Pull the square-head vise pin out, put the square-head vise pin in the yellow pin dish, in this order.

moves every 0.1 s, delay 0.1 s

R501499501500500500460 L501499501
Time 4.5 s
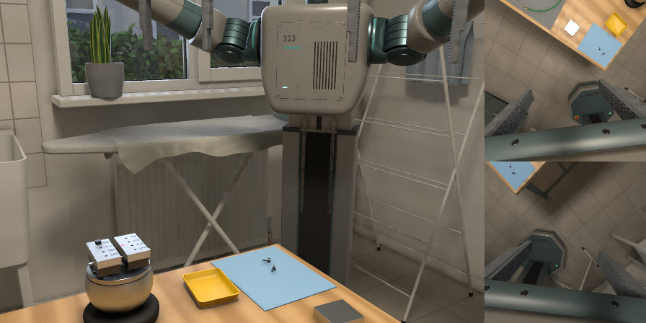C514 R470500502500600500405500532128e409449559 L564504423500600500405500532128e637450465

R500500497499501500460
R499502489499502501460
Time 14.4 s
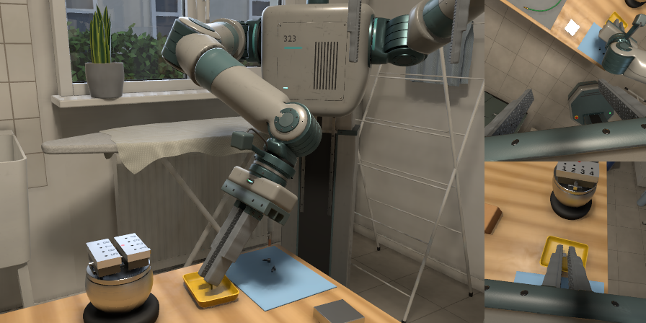C514 R492585409449581470449500586025e479498493 L564504423500600500405500532128e637450465

hold
R501495502
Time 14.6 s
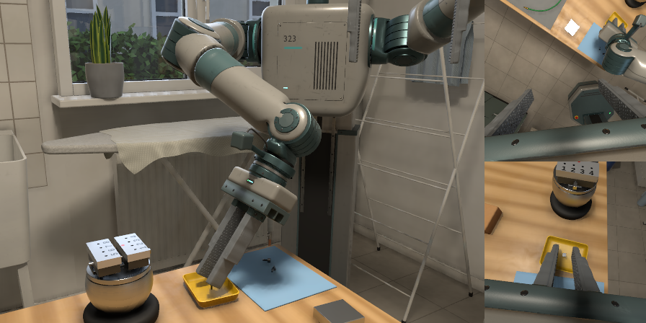C514 R492585409449581470449500586026e479497493 L564504423500600500405500532128e637450465

R502489503
R506477505
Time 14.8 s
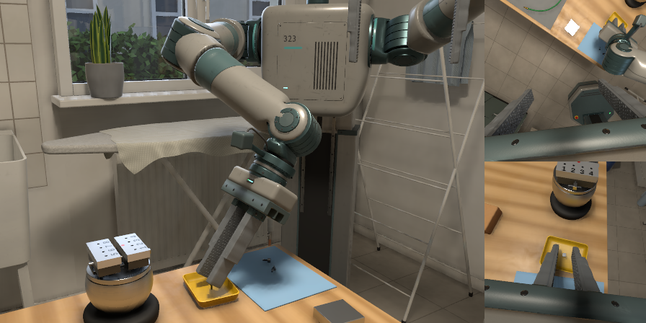C514 R492584409449581470449500586026e479497493 L564504423500600500405500532128e637450465

R509463507
R513450509
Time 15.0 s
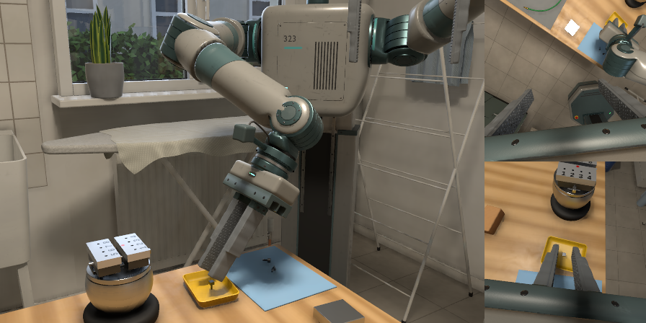C514 R493581409449581470449500586026e478495493 L564504423500600500405500532128e637450465

R515443510
R515445510
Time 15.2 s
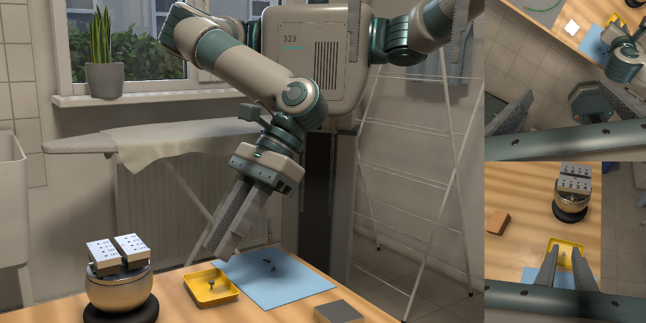C514 R495572410449581469449501586026e477490493 L564504423500600500405500532128e637450465

R512454509
R508469507
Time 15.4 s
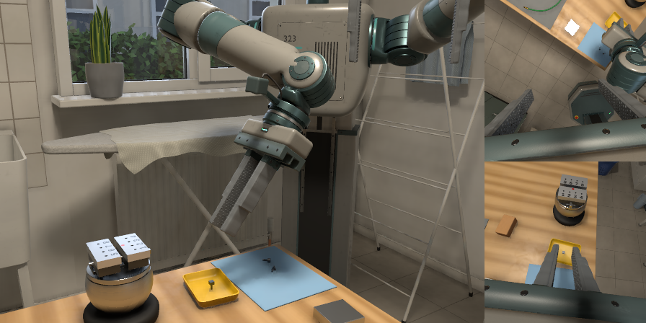C514 R498563412450581469449501586026e477484494 L564504423500600500405500532128e637450465

R504483504
hold
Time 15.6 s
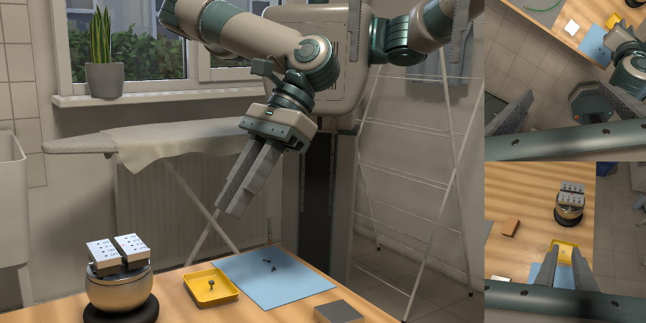C514 R499558413449581469449501586026e477480494 L564504423500600500405500532128e637450465

hold
hold
